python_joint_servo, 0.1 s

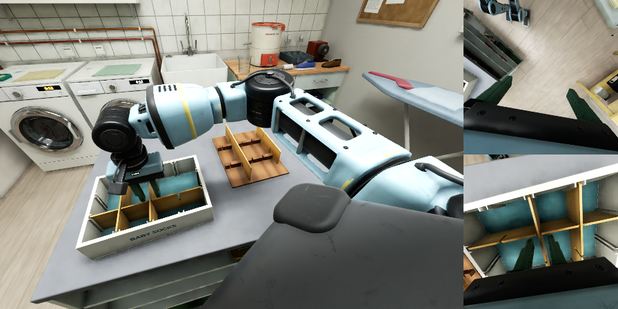R joints 124 27 -98 90 94 -84 89, 545 -117 73, 0 0 -100, 44 90 0, 29. L joints 28 116 26 118 124 -97 37, 357 384 291, 0 0 -100, 0 100 0, 110. Torso joints 378. Base. Head -46 41. Camera 184 -61 468, 52 -55 -65, -72 -69 0
right.servo_j([2.169, 0.467, -1.718, 1.578, 1.646, -1.464, 1.556])
right.gripper.move(0.029)
left.servo_j([0.487, 2.016, 0.457, 2.066, 2.169, -1.700, 0.645])
left.gripper.move(0.110)
torso.move(0.378)
base.move(0.000, 0.000, 0.000)
head.move(-0.805, 0.713)

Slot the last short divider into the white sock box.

right.servo_j([2.219, 0.528, -1.682, 1.614, 1.686, -1.526, 1.536])
left.servo_j([0.486, 2.018, 0.458, 2.068, 2.170, -1.698, 0.647])
